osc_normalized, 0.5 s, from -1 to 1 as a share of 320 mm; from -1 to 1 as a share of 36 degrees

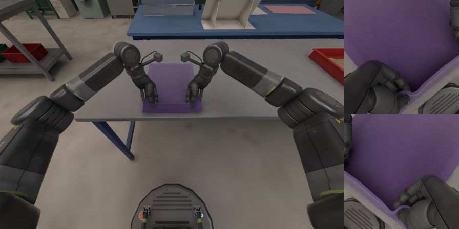R 513 -84 35, -64 16 -75, 77 19 -61, 0, tips 12 45 122, 23 54 126, 4 57 126, -13 49 122, -27 51 109. L 511 86 35, -64 -16 -75, -76 19 62, 0, tips 17 -42 123, 26 -55 126, 4 -54 125, -13 -49 122, -28 -51 109. Base. Head 0 46. Camera 149 0 463, 58 0 -81, 0 -100 0

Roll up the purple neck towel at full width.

[0.009, 0.001, -0.006, 0.004, 0.060, -0.001, 1.00, 0.000, 0.000, 0.000, 0.000, 0.000, 0.000, 0.000, 0.000, 0.000, 0.000, 0.000, 0.000, 0.000, 0.000, 0.000, 0.010, 0.000, -0.009, 0.000, 0.054, -0.001, 1.00, 0.000, 0.000, 0.000, 0.000, 0.000, 0.000, 0.000, 0.000, 0.000, 0.000, 0.000, 0.000, 0.000, 0.000, 0.000, 0.000, 0.000, 0.000, 0.000, 0.000]
